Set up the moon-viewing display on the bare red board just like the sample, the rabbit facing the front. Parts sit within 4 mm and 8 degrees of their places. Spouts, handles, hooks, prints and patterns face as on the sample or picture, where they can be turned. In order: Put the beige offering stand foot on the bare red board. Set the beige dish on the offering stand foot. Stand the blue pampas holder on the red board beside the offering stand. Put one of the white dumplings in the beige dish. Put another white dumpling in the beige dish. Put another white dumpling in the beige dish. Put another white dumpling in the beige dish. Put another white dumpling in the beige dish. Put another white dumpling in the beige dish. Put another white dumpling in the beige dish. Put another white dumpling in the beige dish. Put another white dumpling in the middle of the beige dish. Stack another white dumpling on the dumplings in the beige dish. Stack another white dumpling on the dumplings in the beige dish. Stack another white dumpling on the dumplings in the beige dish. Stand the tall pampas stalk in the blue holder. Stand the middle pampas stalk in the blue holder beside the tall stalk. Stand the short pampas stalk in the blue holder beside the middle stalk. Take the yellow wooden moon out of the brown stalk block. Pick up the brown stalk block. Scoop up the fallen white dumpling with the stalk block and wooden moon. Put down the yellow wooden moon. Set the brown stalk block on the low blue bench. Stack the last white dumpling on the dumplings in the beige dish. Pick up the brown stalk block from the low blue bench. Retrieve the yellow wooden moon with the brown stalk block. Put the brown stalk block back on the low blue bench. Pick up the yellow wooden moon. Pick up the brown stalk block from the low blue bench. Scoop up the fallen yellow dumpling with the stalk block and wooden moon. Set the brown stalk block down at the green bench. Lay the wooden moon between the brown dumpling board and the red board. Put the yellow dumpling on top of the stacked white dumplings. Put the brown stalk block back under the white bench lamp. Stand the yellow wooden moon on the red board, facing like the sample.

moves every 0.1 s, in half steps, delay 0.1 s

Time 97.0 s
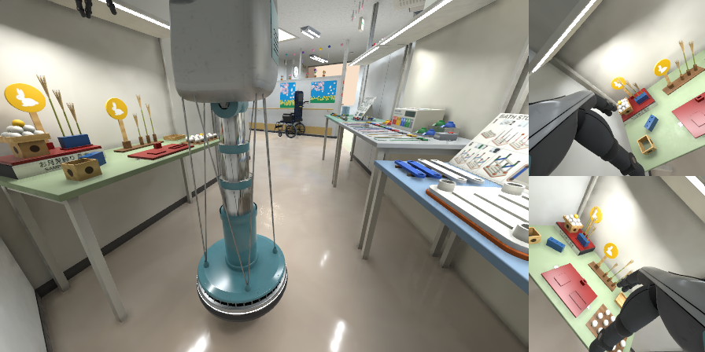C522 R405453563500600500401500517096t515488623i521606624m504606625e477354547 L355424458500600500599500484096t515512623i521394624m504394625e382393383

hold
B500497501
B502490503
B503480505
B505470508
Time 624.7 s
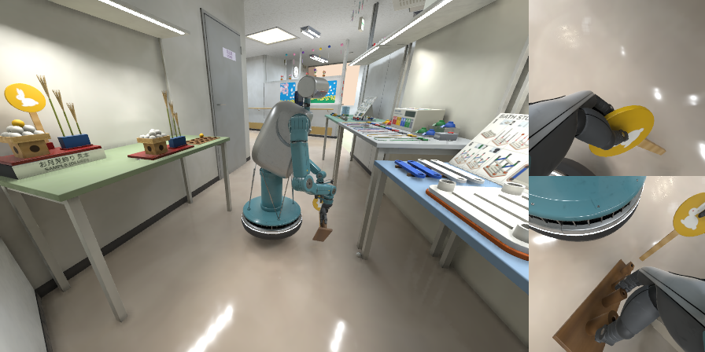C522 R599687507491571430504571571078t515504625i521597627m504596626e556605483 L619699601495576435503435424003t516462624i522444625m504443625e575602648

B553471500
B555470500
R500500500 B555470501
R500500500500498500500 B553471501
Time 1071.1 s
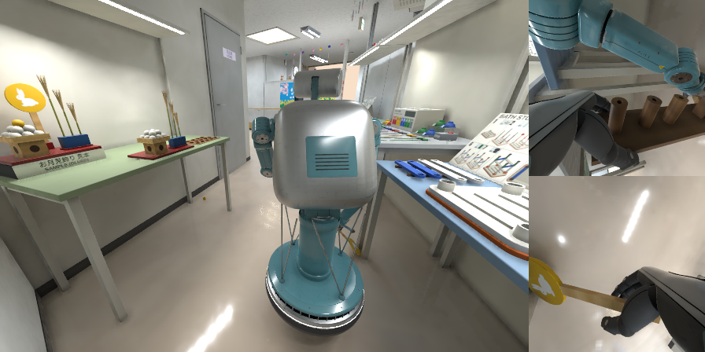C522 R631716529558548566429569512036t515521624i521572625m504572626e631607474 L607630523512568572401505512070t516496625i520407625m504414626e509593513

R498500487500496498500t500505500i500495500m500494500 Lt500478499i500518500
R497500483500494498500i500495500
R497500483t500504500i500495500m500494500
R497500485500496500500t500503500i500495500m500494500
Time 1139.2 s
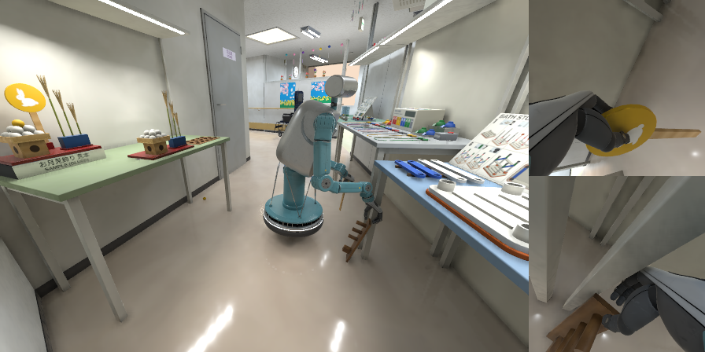C522 R664674498484598507589518458029t515525624i521568625m504568626e580605487 L672668618501586551400500501003t516466625i523448626m504447625e592602635

R491520502
R494516501
R496510501
hold
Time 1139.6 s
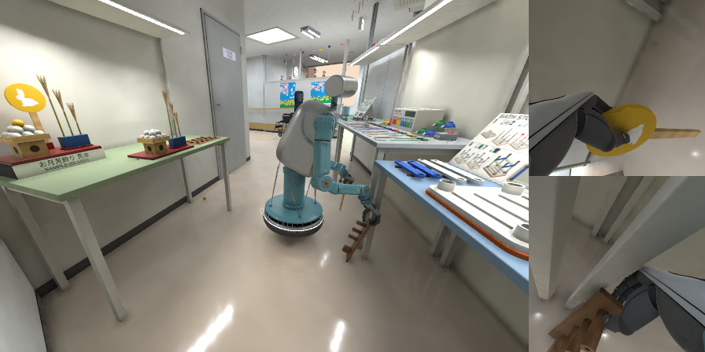C522 R662678499484598507589518458029t515525624i521568625m504568626e580605487 L672668618501586551400500501003t516466625i523448626m504447625e592602635

hold
R500500500
Rt500502500i500497500m500496499
R502502500t500504500i500495500m500494499
R504504501i500495500
R504504501t500504500i500495500m500495500
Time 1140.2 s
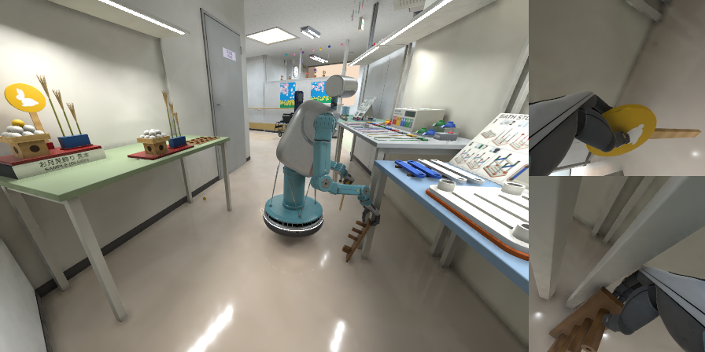C522 R662679499484598507589518458025t515526624i521566625m504565625e580605487 L672668618501586551400500501003t516466625i523448626m504447625e592602635

Rt500503500i500495500m500496500
Rt500503500i500495500m500496500
Rt500503500i500494500m500495500
Rt500504500i500494500m500495500 Lt501474489i496516492
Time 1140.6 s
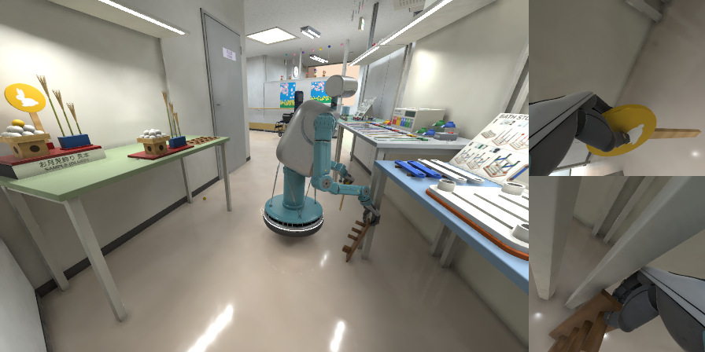C522 R662679499484598507589518458015t515530624i521560626m504560625e580605488 L672668618501586551400500501003t516466625i523448626m504447625e592602635

Ri500494500m500495500
Rt499500500i500498499m499500500
Rt501512496i499492496m500497498
Rt502524491i498485493m500494496
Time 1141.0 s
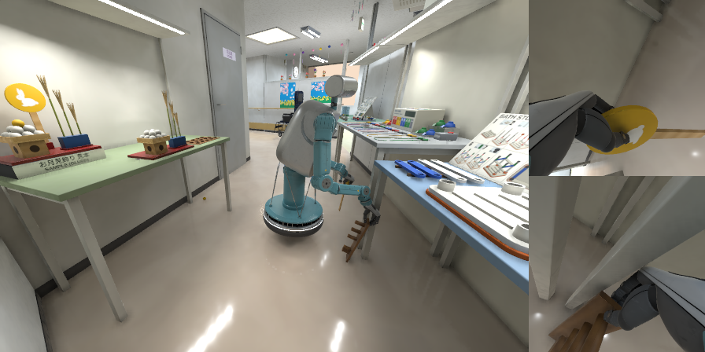C522 R662679499484598507589518458010t515531625i521555626m504556626e580605488 L672668618501586551400500501003t516466625i525449625m504446626e592602635

Rt504532486i498480490m501490495
Rt504530487
Ri499479490
Rm500490495
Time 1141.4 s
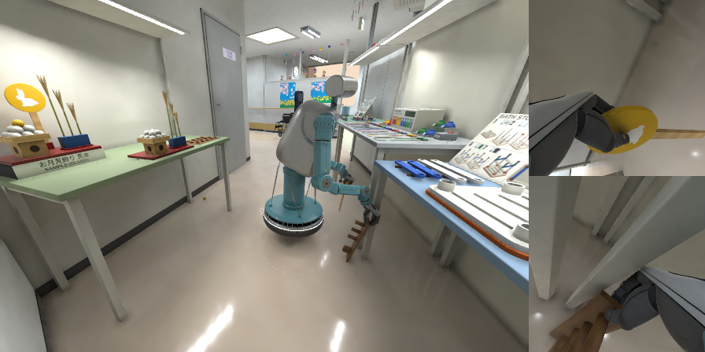C522 R662679499484598507589518458006t516534624i522555625m505556625e580606488 L672668618501586551400500501003t516466625i525449625m504446626e592602635

Lt503474489i494516492
hold
hold
hold
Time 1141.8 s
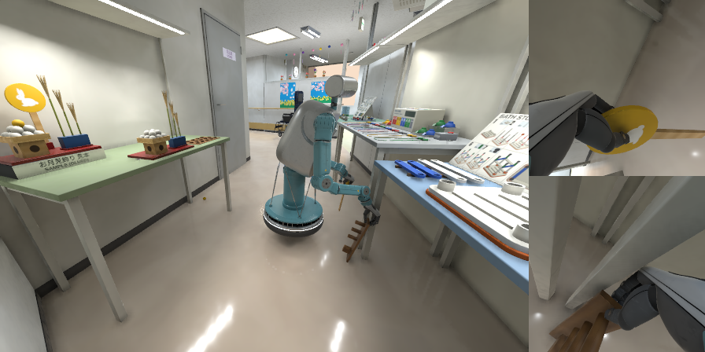C522 R662679499484598507589518458006t516534624i521555625m504556625e580606488 L672668618501586551400500501003t516466625i525449625m504446626e592602635

hold
hold
R491496502499500496500
R484492507497500493500
R480488510497500493500
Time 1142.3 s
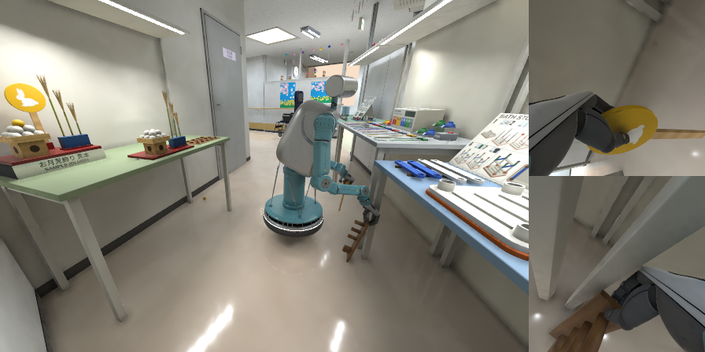C522 R661679499486599507589516458006t516534624i521555625m504556625e579605488 L672668618501586551400500501003t516466625i525449625m504446626e592602635

R478486510498500491500
R474484509496500491500
R473478511496500491500
R473474513496500491500
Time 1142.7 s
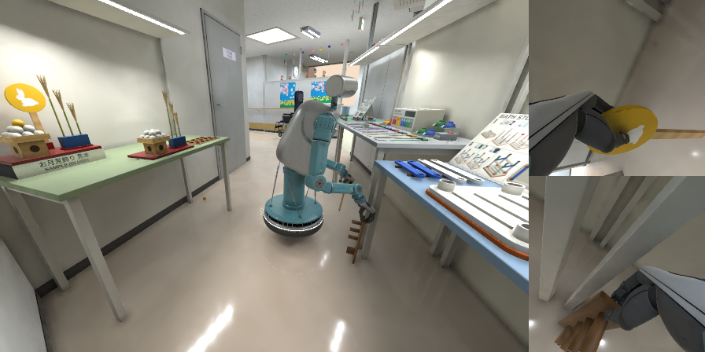C522 R656676501492600504590509458006t515534624i521554625m504555624e572605489 L672668618501586551400500501003t516466625i525449625m504446626e592602635

R473474511496500491500
R475474511495500493500
R475474511497500493500
R478476510497500493500 Lt504473489m500509495
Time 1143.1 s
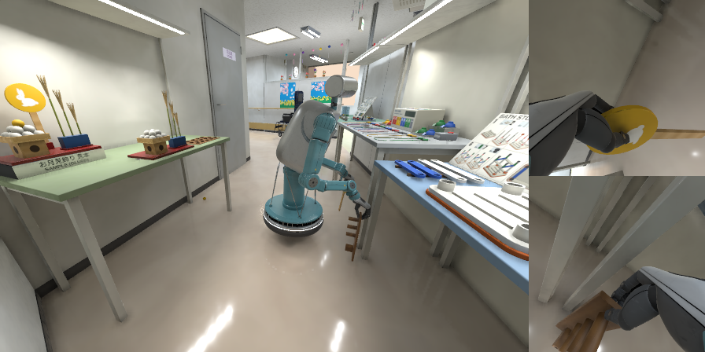C522 R651671504498600501591502458006t515534624i521554625m504555624e563604490 L672668618501586551400500501003t516466625i525449625m504446626e592602635

R480480508497500493500
R489488504
hold
R500498500
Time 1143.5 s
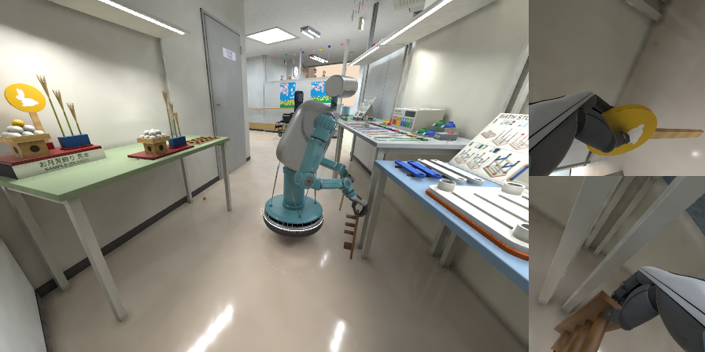C522 R648667505502600500591498458006t515534624i521554625m504555624e557602491 L672668618501586551400500501003t517466625i525449625m504447625e592602635

hold
hold
hold
hold
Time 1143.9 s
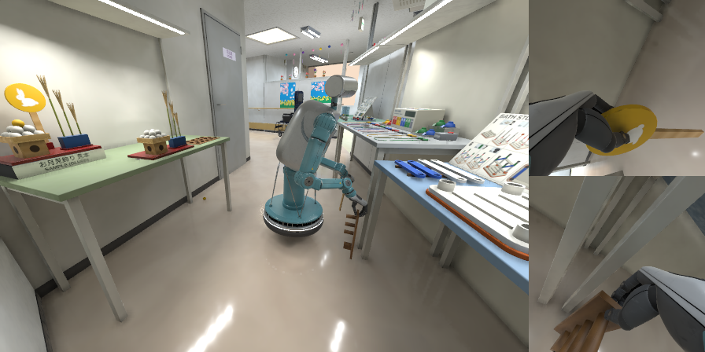C522 R648667505502600500591498458006t515534624i521554625m504555624e557602491 L672668618501586551400500501003t517466625i525449625m504447625e592602635

R500500502
hold
hold
Rt503530486m501491496
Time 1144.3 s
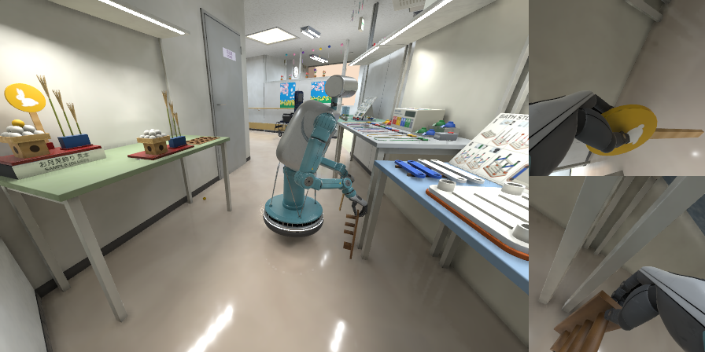C522 R648668505502600500591498458006t515534624i521554625m504555624e557602491 L672668618501586551400500501003t517466625i525449625m504447625e592602635

hold
B498502499
B494509495
B489520490
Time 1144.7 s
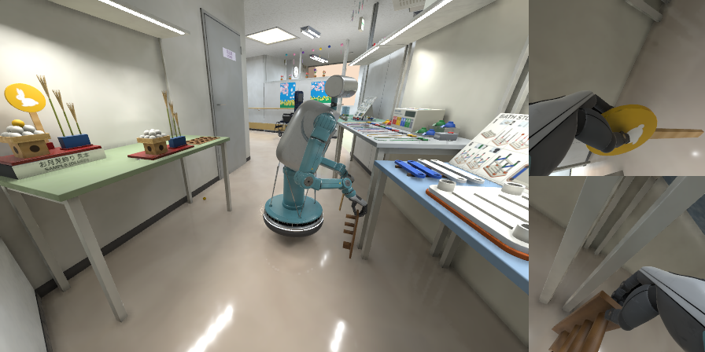C522 R647668506502600500590498457006t515534624i521554625m505556625e557602491 L672668618501586552400500502003t517466625i525449625m504447625e592602636

B484530485
B480539481
B476546477
B473552474
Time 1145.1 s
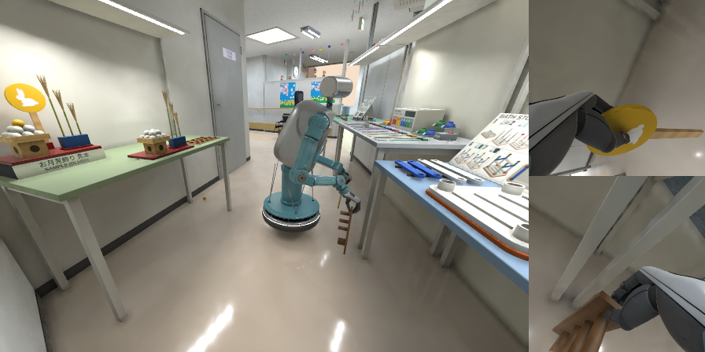C522 R641668517502600500588498453006t515534624i521554625m505556625e551602505 L671668628504586551400500507003t517466625i525449625m504447625e592602647

B471556472
B471557471
B471557471
B472555472
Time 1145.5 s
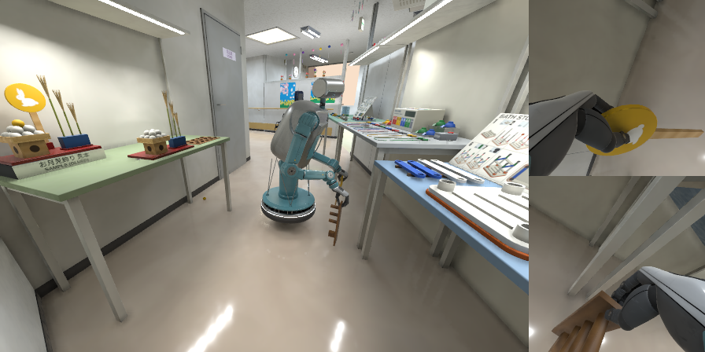C522 R631668537502600500584498446006t515534624i521554625m505556625e541602532 L671668645508586551401500515003t517466625i525449625m504447625e594602671

B474551474
B477545477
B480538481
B484529485
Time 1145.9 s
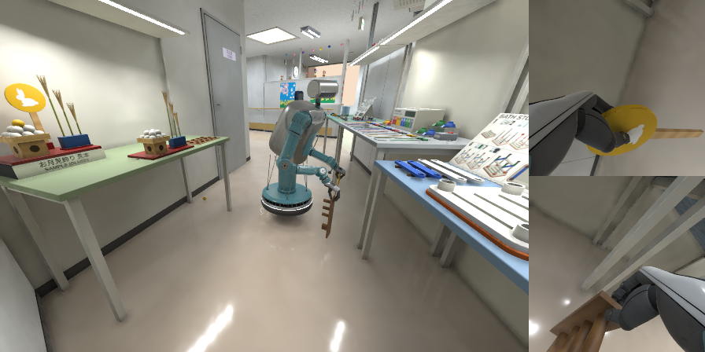C522 R624668556502600499579498439006t515534624i521554625m505556625e533602559 L672668661512586550403500523003t517466625i525449625m504447625e598602693

B490519490
B495509495
B497503496
B493503492
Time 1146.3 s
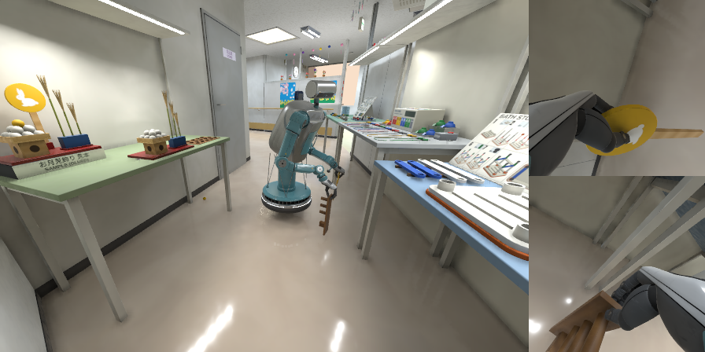C522 R622668562502600499578498437006t515534624i521554625m505556625e531602570 L673668666513586550403500525003t517466625i525449625m504447625e599602702

B486507485
B479512477
B473516469
B467519462
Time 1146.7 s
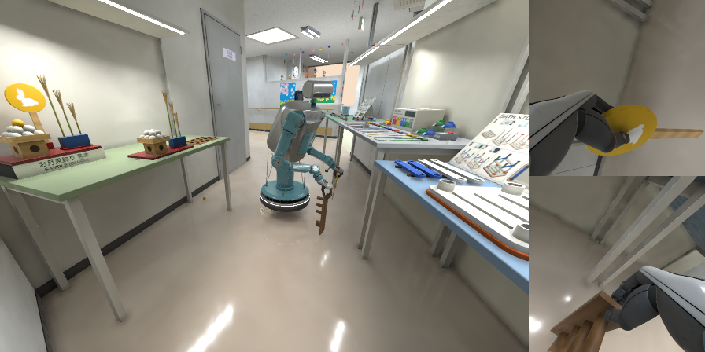C522 R613668565502600499574498433006t515534624i521554625m505556625e524602576 L669668665516586549405500531003t517466625i525449625m504447625e598602705

B461522456
B456525451
Rt505530486i498480491 B452528446
B449531441
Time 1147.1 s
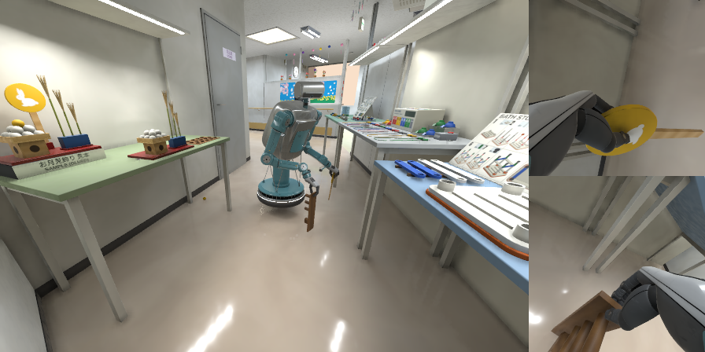C522 R590668575502600499564498423006t515534624i521554625m505556625e505602597 L661668667523586546410500544003t517466625i525449625m504447625e596602715

B446533437
B444535435
B442536433
B440537431
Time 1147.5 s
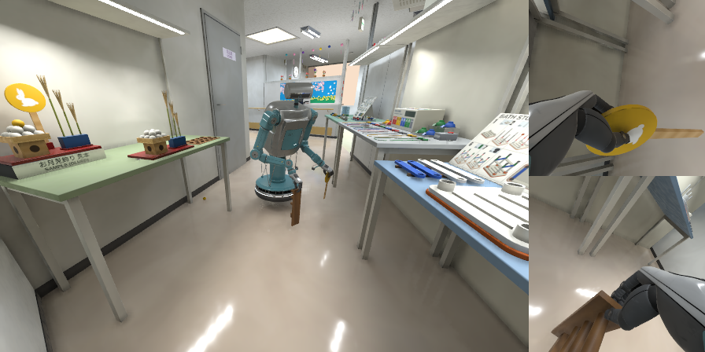C522 R563668594502600499548498412006t516534624i522554626m505556625e484602632 L649668671531586541420500560003t517466625i525449625m504447625e595602730

B440537430
B440537430
B441536432
B443535434
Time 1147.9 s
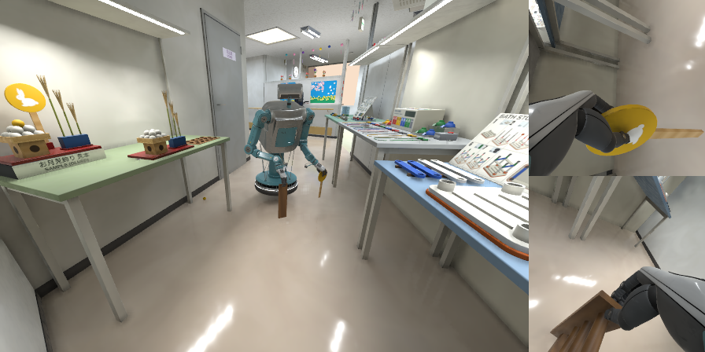C522 R537668621501600499528498404006t516534624i522554626m505556625e468602675 L638668677539586533435500576003t517466625i525449625m504447625e597602747

B445533436
B448531440
B452529444
B456526449
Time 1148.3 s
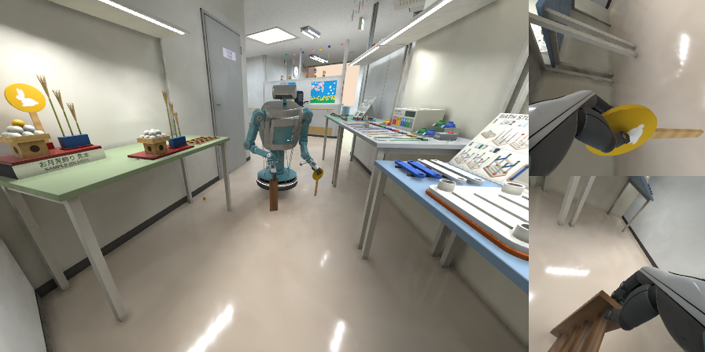C522 R519668650501600498509498400006t516534624i522554626m505556625e461602716 L629668685545586525451500587003t517466625i525449625m504447625e603602762

B460523454
B465520461
B471517467
B478513474
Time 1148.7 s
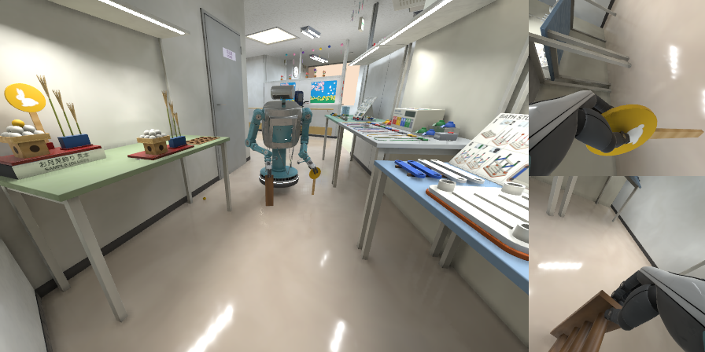C522 R510668671501600498496498400006t516534624i522554626m505556625e462602747 L623668692548586519463500593003t517466625i525449625m504447625e608602772

B484509481
B490505489
B496501495
B502494492
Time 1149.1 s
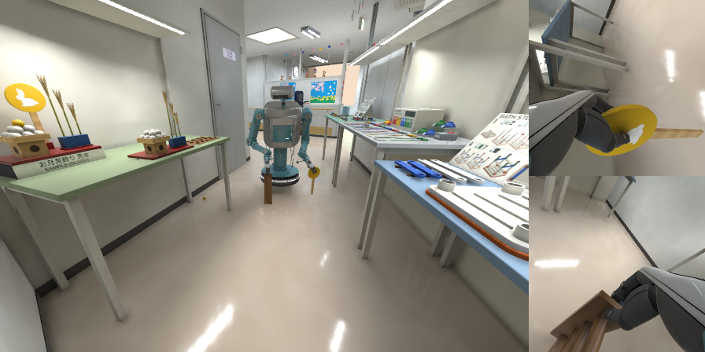C522 R507668680500600498491498400006t516534624i522554626m505556625e464602760 L622668694549586516468500595003t517466625i525449625m504447625e611602775

B505483482
B508472469
B510462457
B512454447
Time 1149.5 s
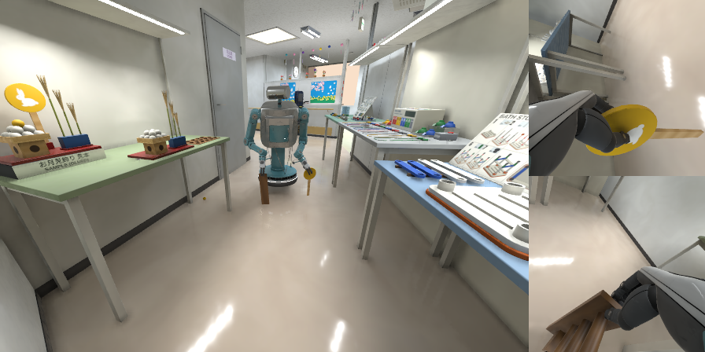C522 R491668679500600498484498401006t516534624i522554626m505556625e456602762 L606668686550586513474500597003t517466625i525449625m504447625e604602770

B513447439
R500498500 B514441433
B515438429
B515436428
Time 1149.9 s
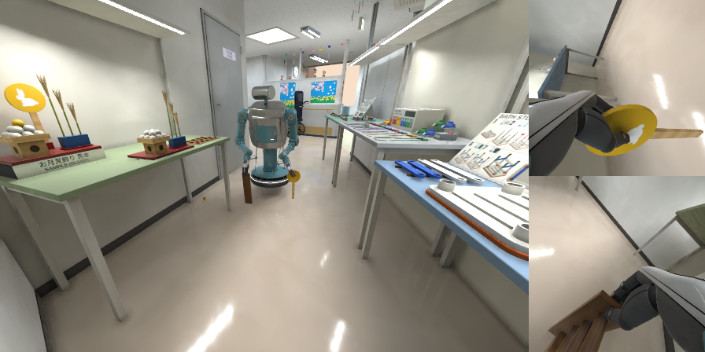C522 R447668685500600498465498406006t516534624i522554626m505556625e429602772 L561668670551586503493500600003t517466625i525449625m504447625e576602753

B515437429
B514440432
B513445436
B512451443
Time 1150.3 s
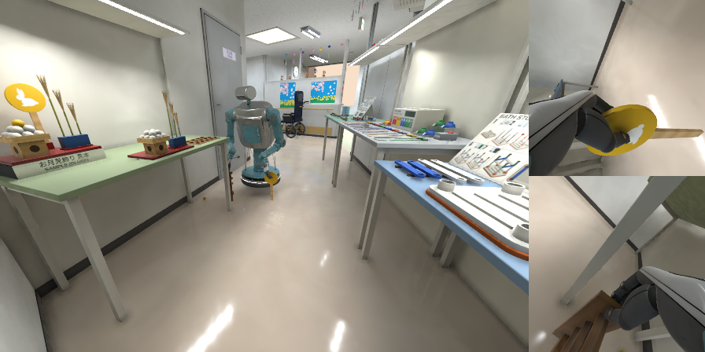C522 R399668702500600498446498416006t516534624i522554626m505556625e400602791 L508668662551586492515500599003t517466625i525449625m504447625e540602740

B511459453
B509468464
B506478475
B503489487
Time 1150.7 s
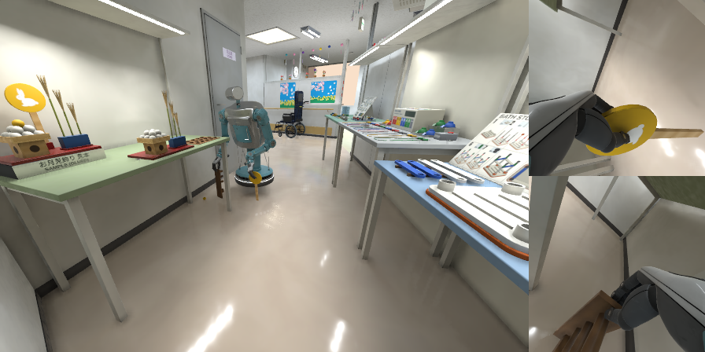C522 R372668717499600498435498424006t516534624i522554626m505556625e383602807 L474668664550586486528500596003t517466625i525449625m504447625e514602736

hold
hold
hold
hold
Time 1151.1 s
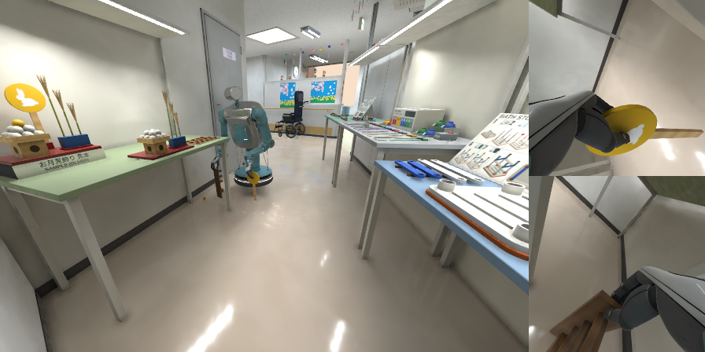C522 R370668719499600498434498425006t516534624i522554626m505556625e381602810 L471668664549586485529500596003t517466625i525449625m504447625e510602736

hold
R494496501500504500500
R487496502500512500500
R477494504500522500500
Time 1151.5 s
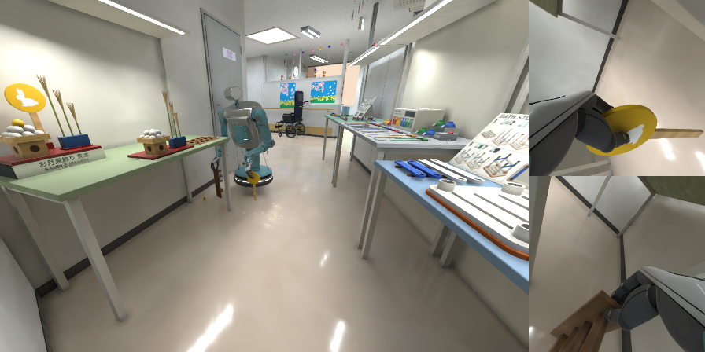C522 R369667719499600498433498426006t516534624i522554626m505556625e381602810 L471668664549586485529500596003t517466625i525449625m504447625e510602736

R466492505502530500500
R460490504502534502500
R458490504500538502500
R458490506500538502500e511508478
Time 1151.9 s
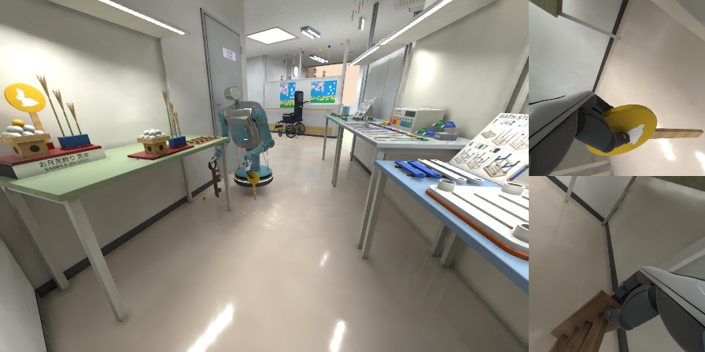C522 R362666720498600499418498443006t516534624i522554626m505556625e386603807 L471668664549586485529500596003t517466625i525449625m504447625e510602736

R458490506502538500500e489508475
R456490503502538500500e481506474
R456490503500538502500e479506473
R456490503500538502500e479506471
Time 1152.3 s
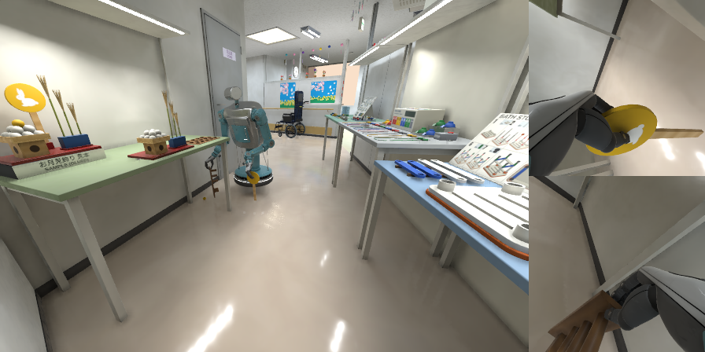C522 R352664721498600500405498468006t516534624i522554626m505556625e385605802 L471668664549586485529500596003t517466625i525449625m504447625e510602736

R458490506502538500500e473506470
R456488505502538500500e482504468
R454490505502538502500e480504467
R452492507500538502500e474502468
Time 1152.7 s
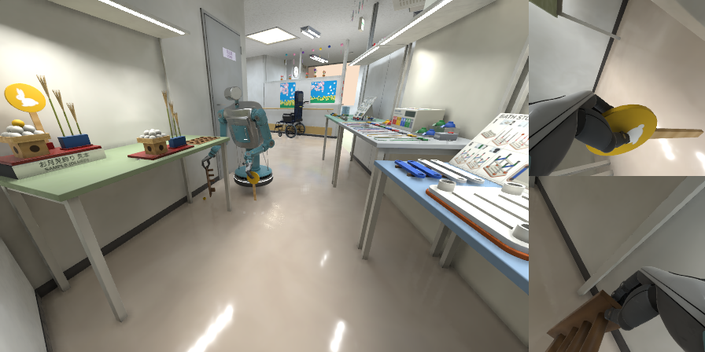C522 R343663722497600501400497495006t516534624i522555626m505556625e381606796 L471668664549586485529500596003t517466625i525449625m504447625e510602736

R447492510500538500500e476500469
R442494513500536500500
R440496514500532500500
R444498515500526498500
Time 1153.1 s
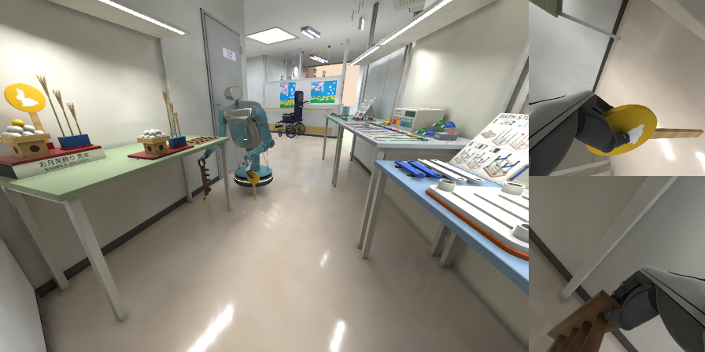C522 R332662724497600502403497523006t516534624i522555626m505556625e376606790 L471668664549586485529500596003t517466625i525449625m504447625e510602736

R446498514500522498500
R446500514500522500500
R448502514500522500500
R453508513500520500500
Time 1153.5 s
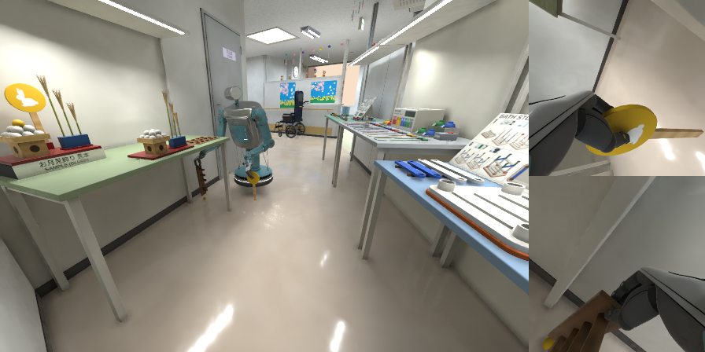C522 R320662727498600502408498539006t516534624i522555626m505556625e373606785 L471668664549586485529500596003t517466625i525449625m504447625e510602736

R459516512500516500500
R474524507500510500500
R489530502
R500532500
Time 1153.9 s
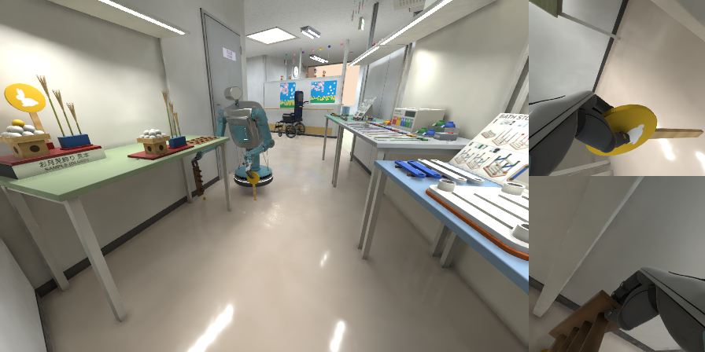C522 R313666729499600502412498548006t516534624i522555626m505556625e370605780 L471668664549586485529500596003t517466625i525449625m504447625e510602736

R500530500e495500495
R500526498e488498498
R500520500e488498498
R500512500e494498499
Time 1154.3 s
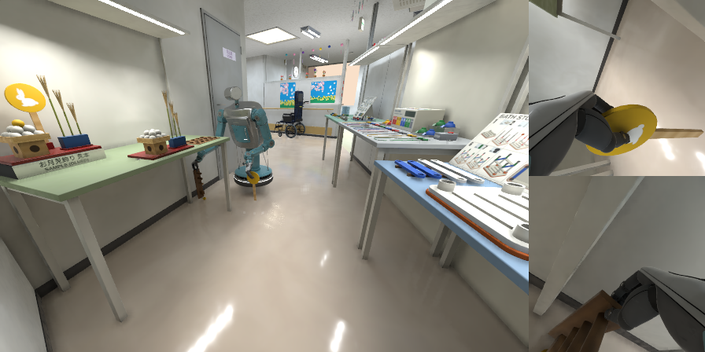C522 R313673729498600502412498548006t516534624i522555626m505556625e369605779 L471668664549586485529500596003t517466625i525449625m504447625e510602736

hold
hold
hold
hold
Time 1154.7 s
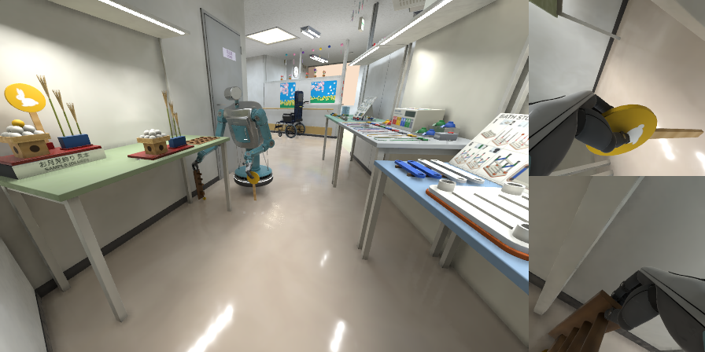C522 R313674729499600502412498548006t516534624i522555626m505556625e368605779 L471668664549586485529500596003t517466625i525449625m504447625e510602736

Rt505529487i497479490m500489495
R500496498
hold
hold
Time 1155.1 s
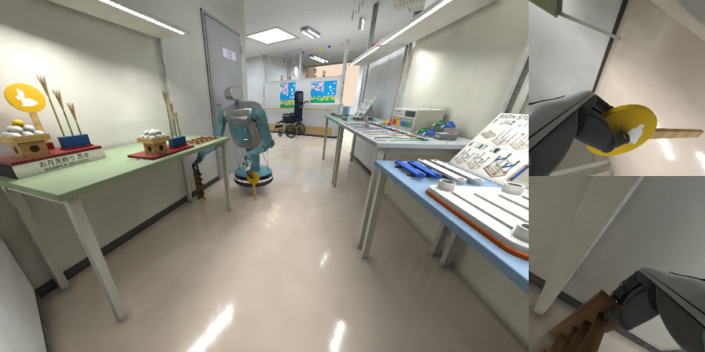C522 R313674729499600502412498548006t517534624i523554626m505555625e368605779 L471668664549586485529500596003t517466625i525449625m504447625e510602736

hold
R509502498
R520506494e498500500
R526508491e496498501
